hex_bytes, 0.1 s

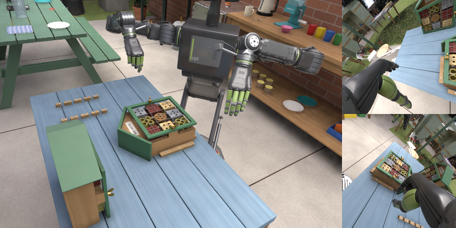R -116 546 1080, 0 100 -1, 46 0 -89, 13, tips 15 27 125, 15 67 125, 6 44 74, -10 41 66, -21 39 60. L 260 504 767, 0 100 0, 28 0 96, 96, tips 15 12 123, 21 -106 124, 4 -106 125, -13 -107 122, -28 -104 102. Base. Camera 771, 5 60 80, 100 -8 0

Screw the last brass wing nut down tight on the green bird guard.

done
